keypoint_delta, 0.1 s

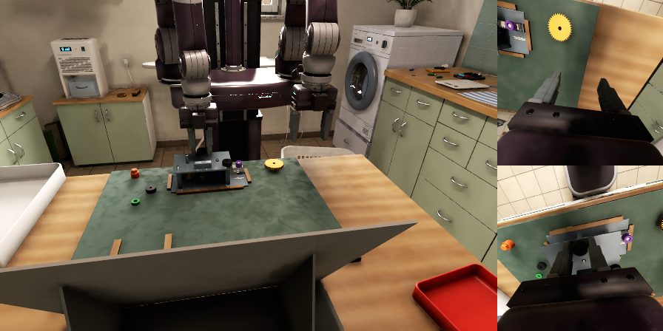R -125 356 715, 0 100 -1, 99 0 14, 32. L 154 297 681, -2 100 0, 99 2 16, 70. Base. Camera 444, 0 49 87, 100 -1 0

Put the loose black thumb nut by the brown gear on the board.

R500500500500501500500501500 L500500500 B500500500
